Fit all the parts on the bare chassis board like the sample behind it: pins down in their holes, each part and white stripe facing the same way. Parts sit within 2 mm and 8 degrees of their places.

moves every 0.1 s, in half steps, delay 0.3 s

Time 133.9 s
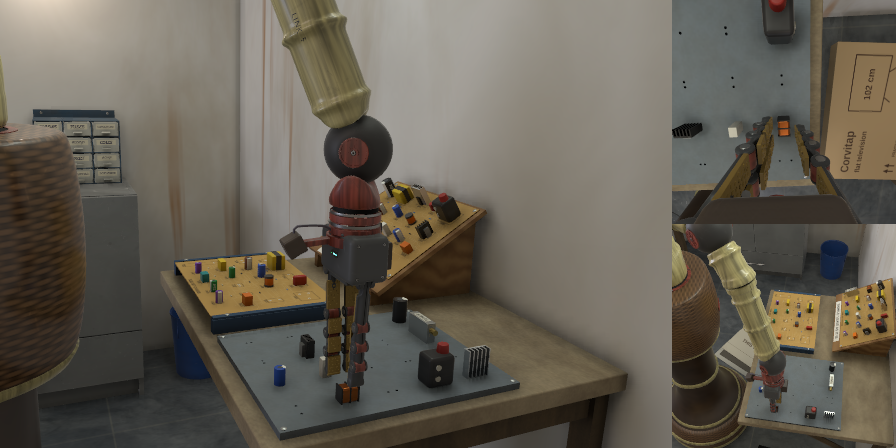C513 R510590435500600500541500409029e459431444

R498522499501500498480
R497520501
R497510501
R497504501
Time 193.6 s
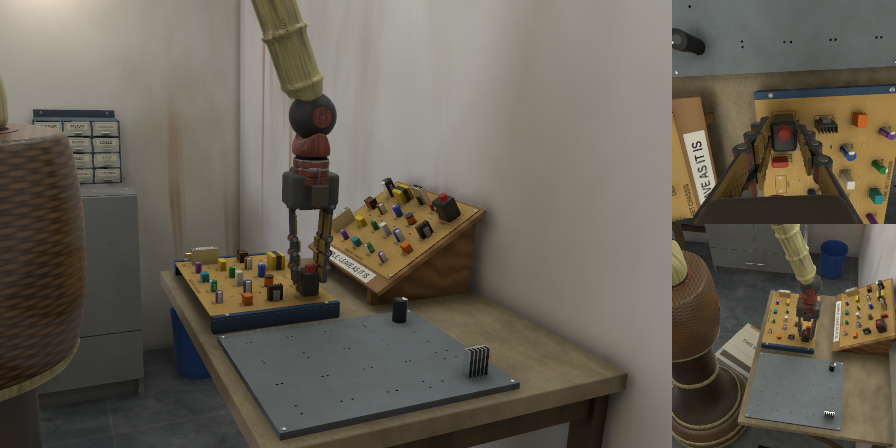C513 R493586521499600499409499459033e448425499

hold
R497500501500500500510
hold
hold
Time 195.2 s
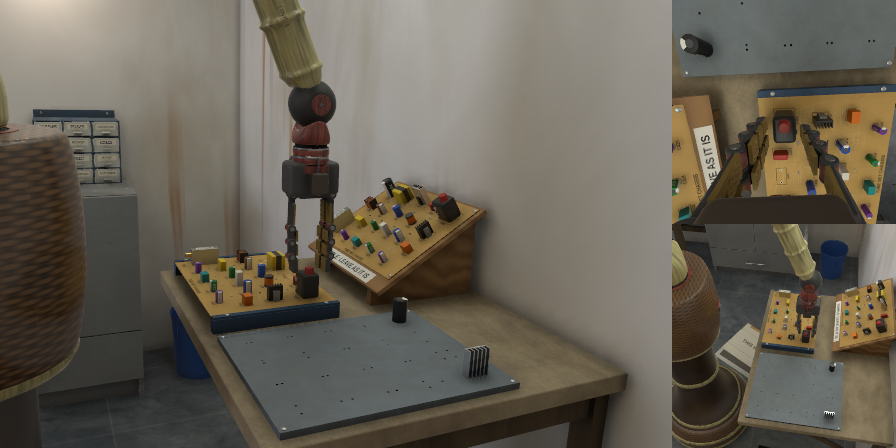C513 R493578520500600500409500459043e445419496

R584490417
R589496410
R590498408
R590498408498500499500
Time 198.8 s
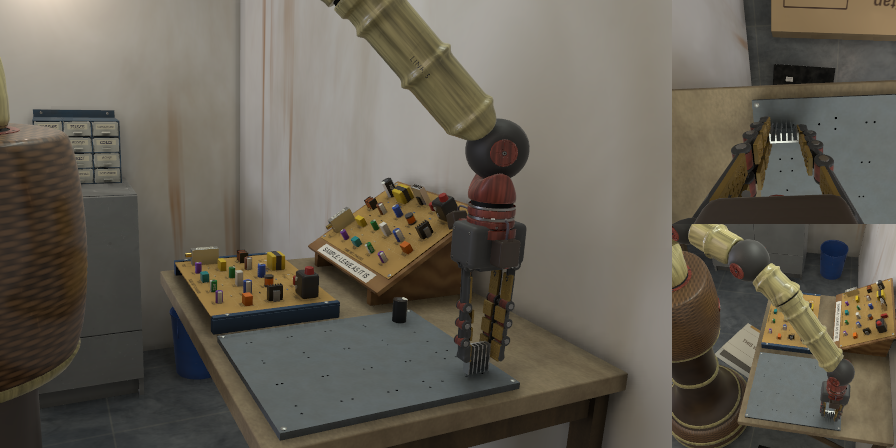C513 R556587457500600500410500457035e474452458

R428402591499456502500
R420404598501452503500
R419406600501450503500
R418416599501450503500
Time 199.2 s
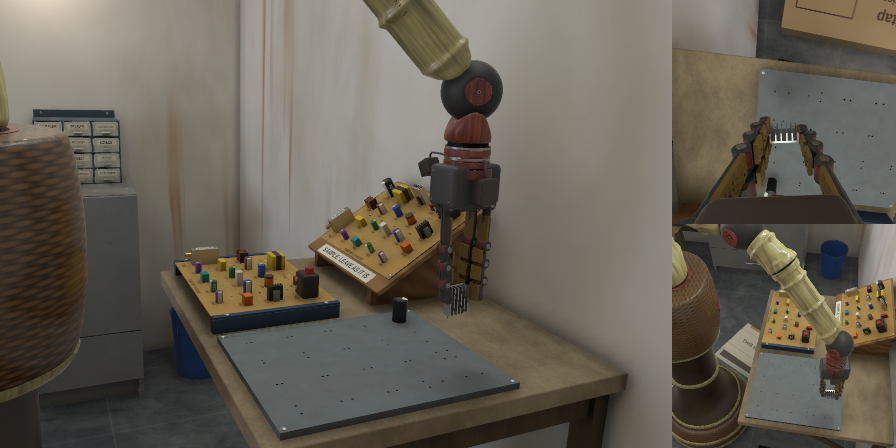C513 R545567471501600500422501438035e465430466

R416440601499450504500
R416470601501450503500
R416500601501450503500
R416524601501450503500
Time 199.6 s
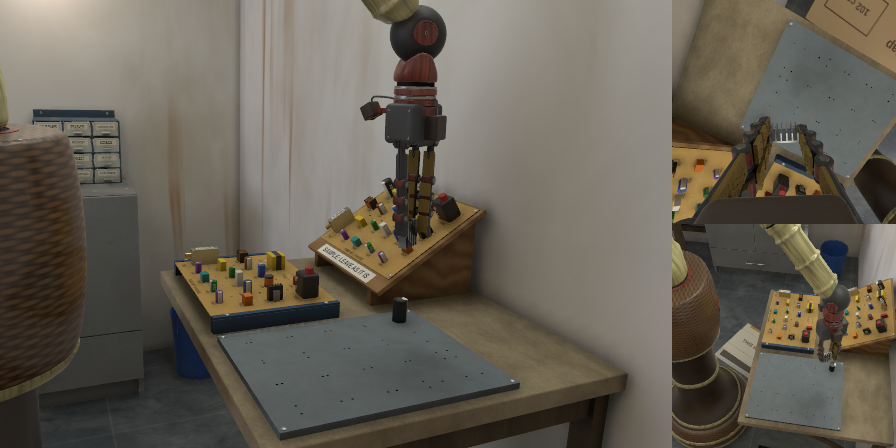C513 R528551492501600499450500414035e451412477

R416546601502450501500
R416562601502450501500
R415572599502450501500
R415576599502452501500
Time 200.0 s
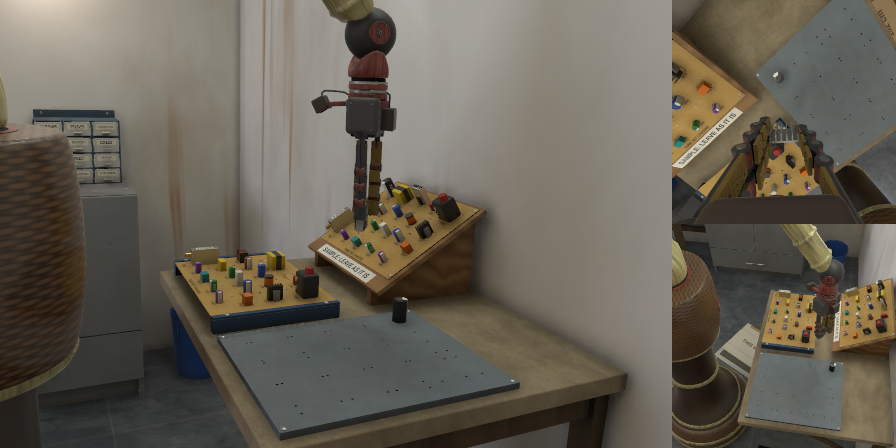C513 R511555514500600499484499401035e444410489

R415576599503452499500
R420574596503452499500
R433568576503460499500
R452558554502472501500
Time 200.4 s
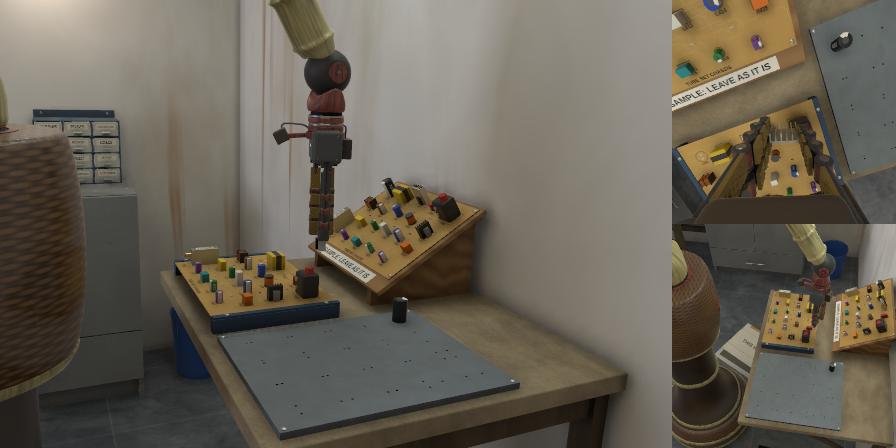C513 R494572535500600499520499402035e441418504

R474538528502486501500
R492518509503494499500
R500504500
R499498497500500500500
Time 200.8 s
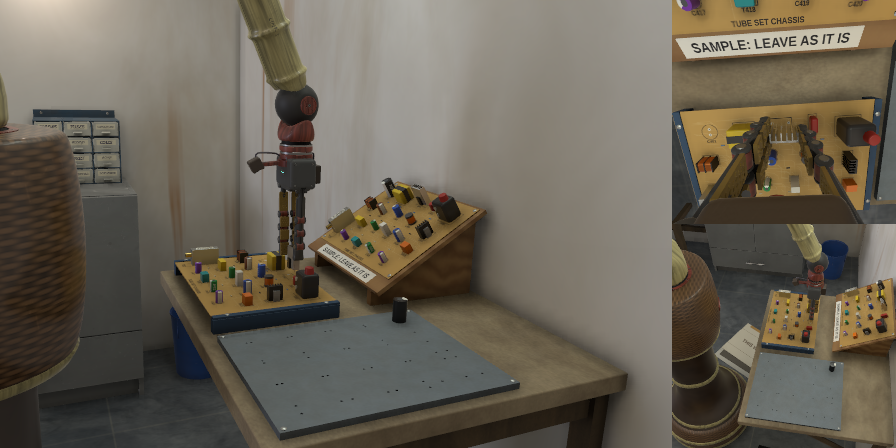C513 R483585548500600499541499409035e440426515

hold
hold
hold
hold
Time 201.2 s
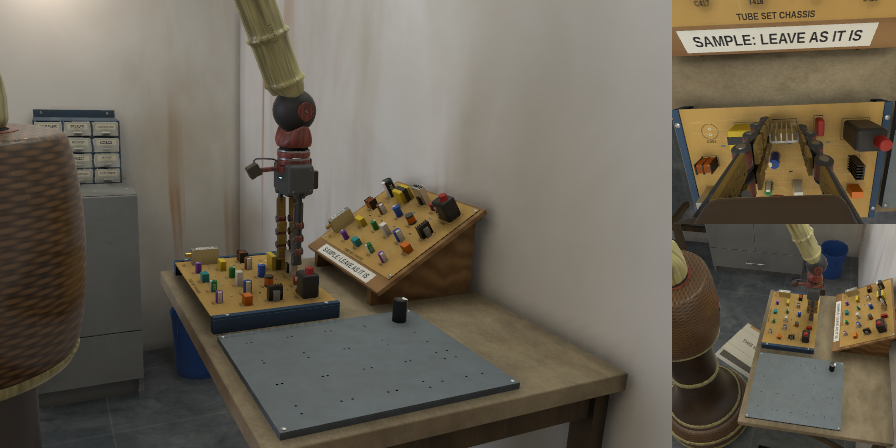C513 R483585548500600500542500409035e440427515

R499496497
R501496496
hold
hold
hold
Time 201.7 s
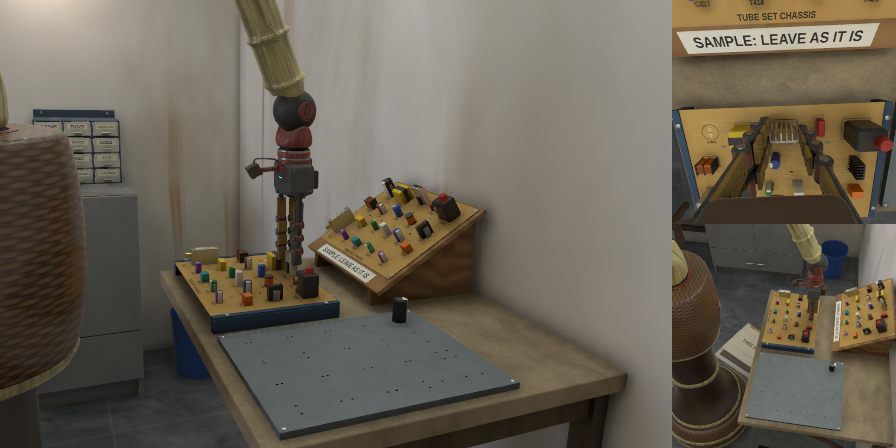C513 R483586548500600500542500409035e440427515

R499498497
R499500497
R498502499
R497502501
R496500499
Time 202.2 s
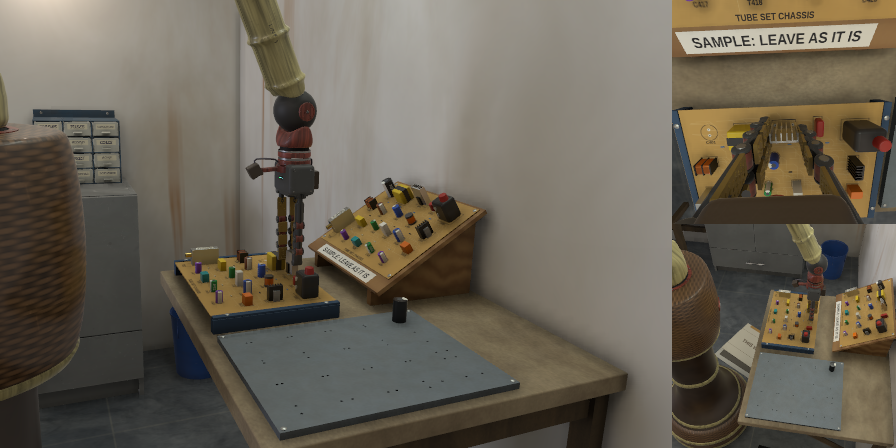C513 R484586548500600500542500409035e440427515

R498498496
R499498494
R502498494
R502498497
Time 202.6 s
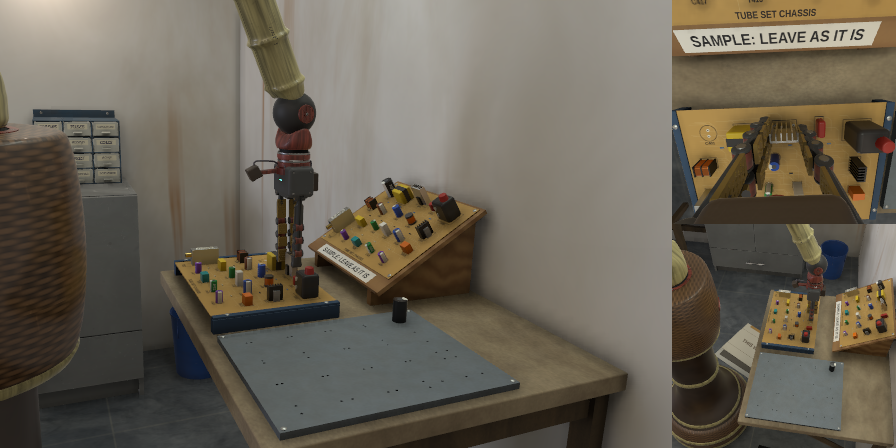C513 R483587548500600500542500409035e440428515

R500498500
R500500500
R498504499
R497506498
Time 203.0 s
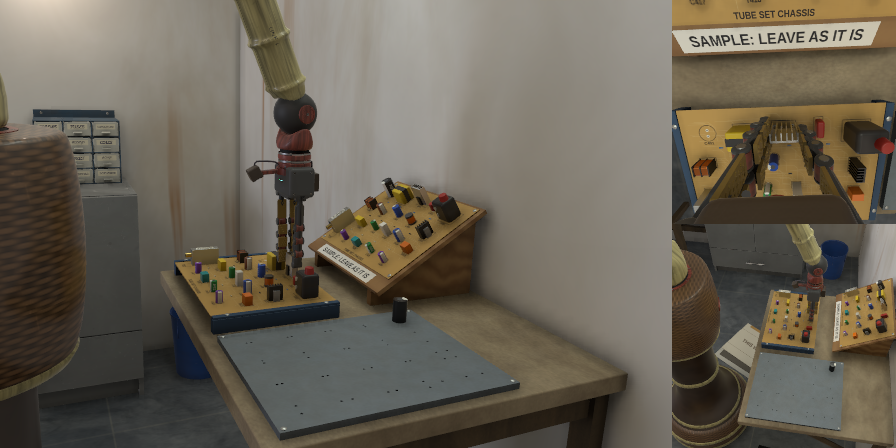C513 R484587548500600500542500409035e441428515

hold
hold
R499500497500500500510
hold
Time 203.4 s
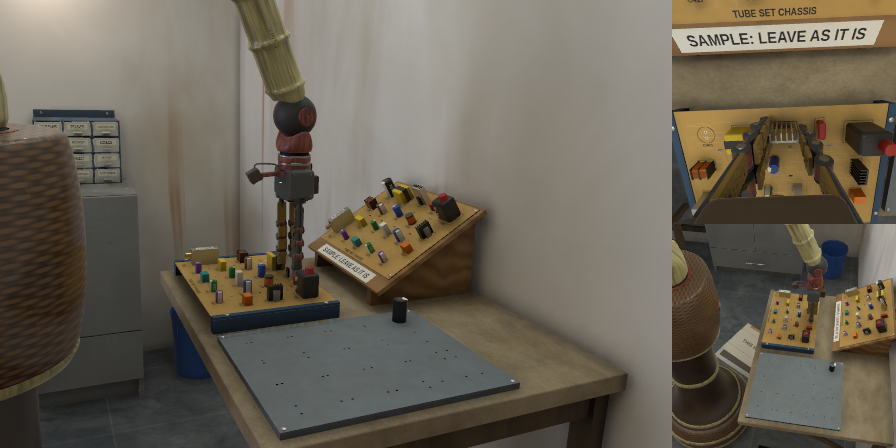C513 R484588548500600500542500409035e441429515

hold
hold
hold
hold
R497494498
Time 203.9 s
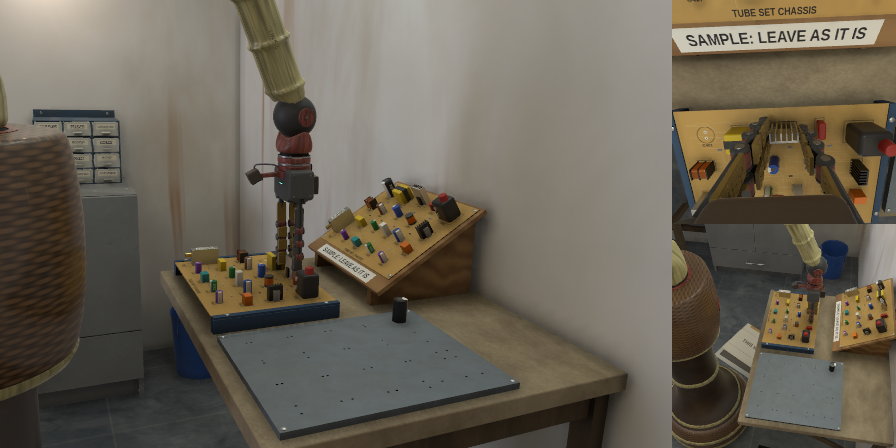C513 R484588548500600500542500409044e441429515

R497488498
R499478497
R502460497
R506448494500494500491
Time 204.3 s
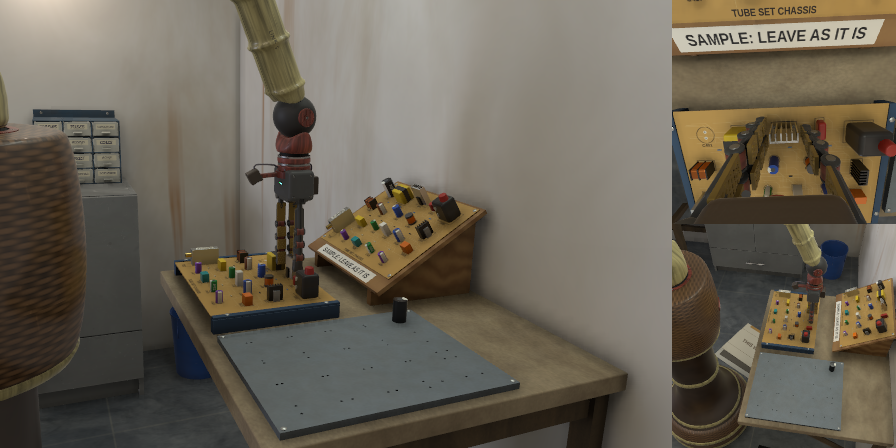C513 R483588548500600500542500409045e441429515

R522448481500480500500
R543458461500462500500
R568476442499440502500
R586490428499426502500
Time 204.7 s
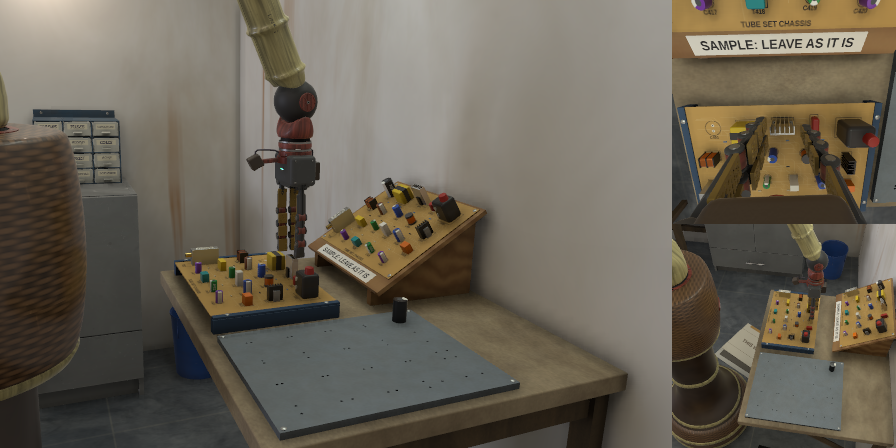C513 R485579546501600500548500412045e439422512

R594498420500420500500
R594498420501416498500
R591502421498414499500
R590508423499416497500
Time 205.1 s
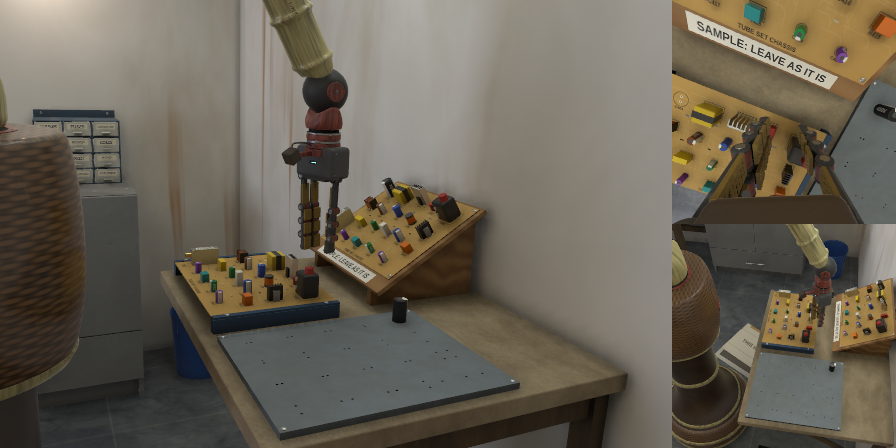C513 R503576532499600501585501447036e447423502

R588520422499418497500
R585530427499422497500
R568534442497436498500
R546530459497452498500
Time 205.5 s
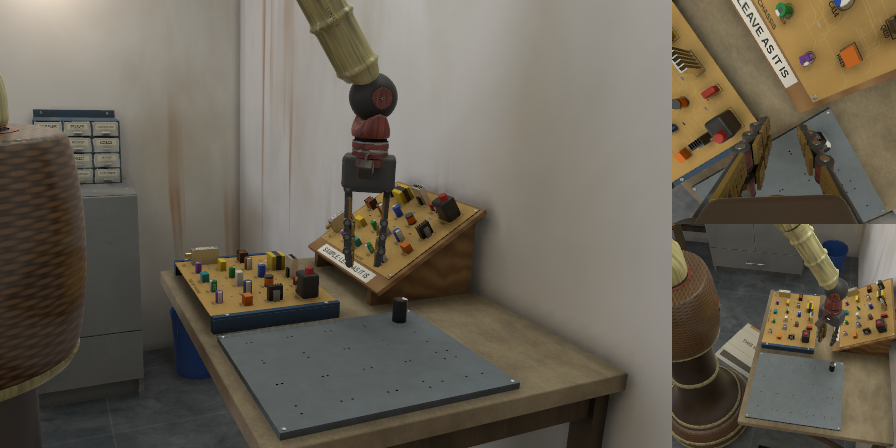C513 R523578515499600501600501507036e458430491

R520518480499474497500
R503506495
R497498501499498497500
hold
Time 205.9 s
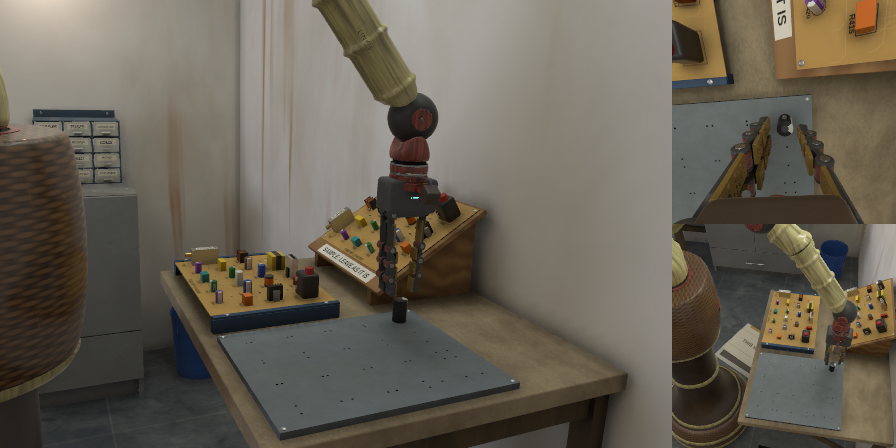C513 R534585506499600500591501542036e465440486

hold
hold
hold
hold
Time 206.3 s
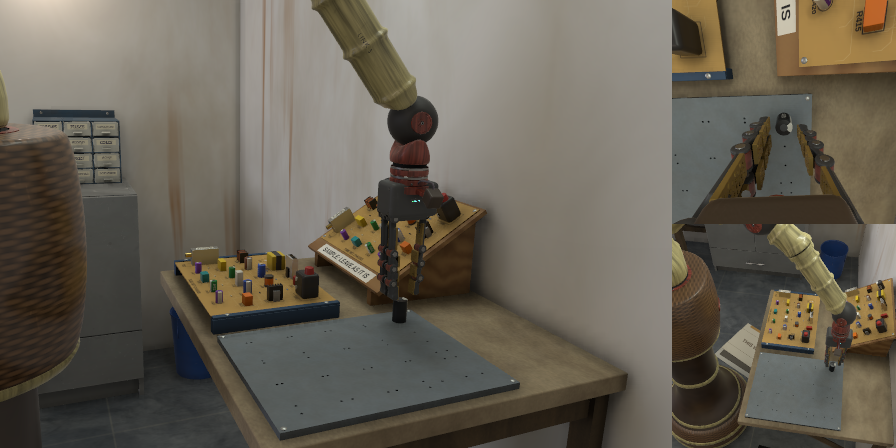C513 R534586506500600500590500543036e465440486

R494496501
hold
R496496502
hold
hold
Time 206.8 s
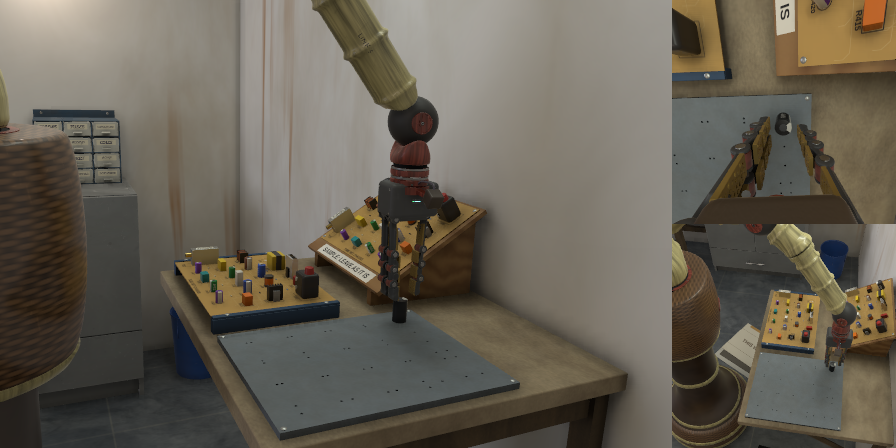C513 R534586506500600500591500542036e465440486

R497504501
R496514499
R494524501
R494526501500500500479
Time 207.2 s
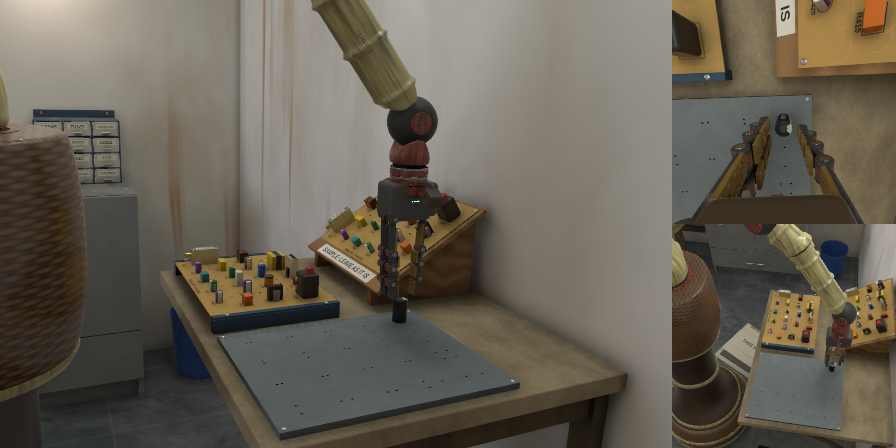C513 R534586506500600500591500542036e465440487

R496518499
R497508501
R497502501
hold
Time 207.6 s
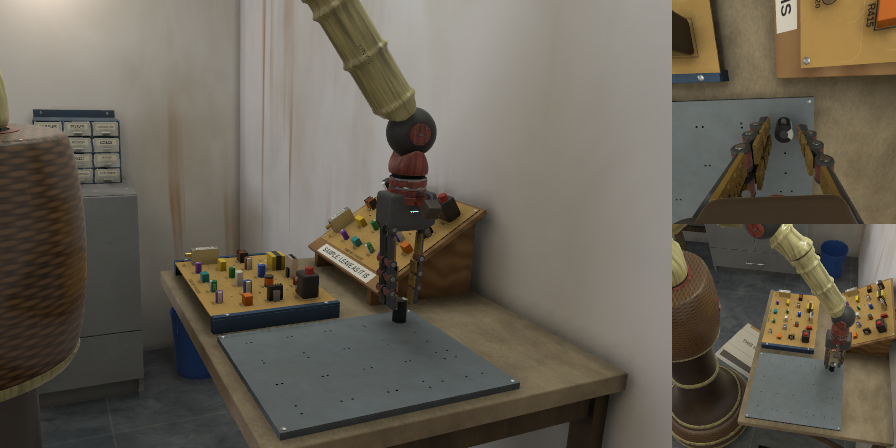C513 R534591506499600500591500542036e466445487

R498498499
hold
R497500501
hold
